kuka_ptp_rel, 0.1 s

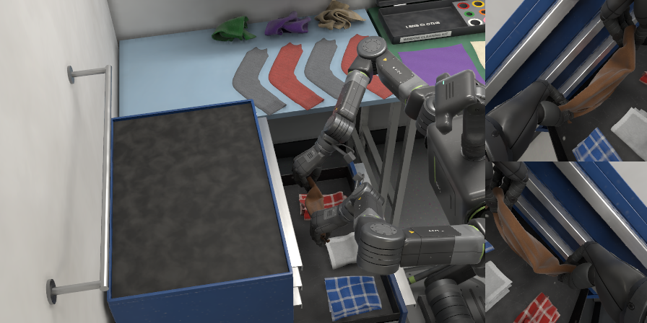R joints 110 76 -113 135 49 -53 58, 431 -251 797, 4 1 -100, 96 26 4, 0, tips 16 36 126, 24 49 125, 4 45 125, -12 47 121, -27 56 108. L joints 118 8 -116 120 51 -69 110, 427 -55 797, 4 -1 -100, -97 26 -4, 0, tips 15 -38 126, 22 -52 126, 3 -48 126, -13 -47 122, -27 -49 110. Torso joints 173. Base. Camera 726 1044 2286, -5 -70 -72, -99 14 -6

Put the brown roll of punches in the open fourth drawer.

R: PTP_REL {A1 -2.06, A2 -0.54, A3 -0.80, A4 -0.58, A5 -3.49, A6 1.32, A7 1.94}
L: PTP_REL {A1 -2.95, A2 0.21, A3 0.02, A4 -0.46, A5 -2.81, A6 -1.26, A7 0.00}
